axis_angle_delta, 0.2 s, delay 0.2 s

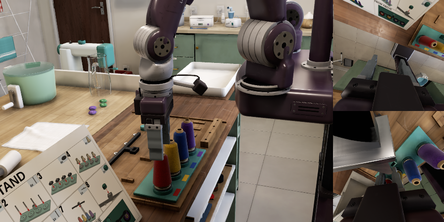R 420 75 155, 0 16 -99, -67 -73 -12, 21. L 246 412 281, 0 -1 -100, 18 -98 1, 62. Base. Camera -40 1059 650, 35 -86 -38, -93 -36 -4

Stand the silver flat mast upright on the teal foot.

right position: -1.3 -0.4 0.6; rotation: -0.47 -0.60 0.65 17.4; gripper: 0.0
base: 0.0 0.0 0.0
